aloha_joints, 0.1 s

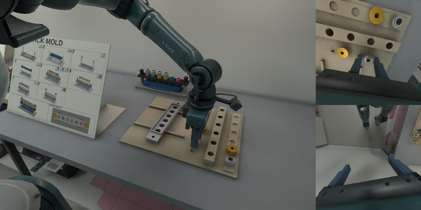R joints -39 137 81 112 -46 100 -110, 317 -153 492, 0 0 -100, 0 100 0, 110. L joints 38 79 -73 110 -113 62 17, 323 391 31, 0 0 -100, -33 -95 0, 33. Torso joints 493. Base. Camera 246 -42 425, -7 84 -54, 100 8 0
[0.657, 1.376, -1.277, 1.927, -1.966, 1.074, 0.293, 0.30, -0.687, 2.397, 1.420, 1.952, -0.800, 1.752, -1.912, 1.00, 0.493, 0.000, 0.000, 0.000]

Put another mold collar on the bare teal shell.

[0.658, 1.377, -1.277, 1.929, -1.965, 1.075, 0.287, 0.11, -0.687, 2.397, 1.420, 1.951, -0.800, 1.752, -1.912, 1.00, 0.493, 0.000, 0.000, 0.000]
